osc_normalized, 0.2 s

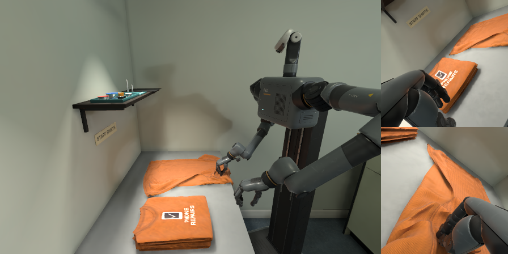R 303 -227 28, 1 1 -100, 91 -42 1, 0, tips 15 44 122, 24 50 125, 6 50 124, -13 48 121. L 420 252 203, 7 -6 -100, -80 59 -9, 28, tips 17 -24 124, 26 -69 125, 6 -69 125, -15 -69 121. Base. Camera 808 785 722, -26 -92 -29, -96 27 -2

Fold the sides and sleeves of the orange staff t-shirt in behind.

[-0.054, 0.007, 0.000, 0.000, -0.001, 0.014, 1.00, 0.000, 0.000, 0.000, 0.000, 0.000, 0.000, 0.000, 0.000, 0.000, 0.000, 0.000, 0.000, 0.000, 0.000, 0.000, 0.000, 0.000, 0.000, 0.41, 0.000, 0.000, 0.000, 0.000, 0.000, 0.000, 0.000, 0.000, 0.000, 0.000, 0.000, 0.000, 0.000, 0.000, 0.000]
